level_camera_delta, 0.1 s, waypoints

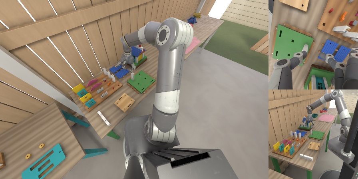R -61 630 635, -5 100 3, -91 -5 42, 41, tips 0 -33 176, 30 122 160, 0 31 178, -30 121 160. Base. Camera 813, 0 84 54, 100 0 0

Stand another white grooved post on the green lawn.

R445493493500453499501t500500500i500503497m500500500r500504496 B500500500
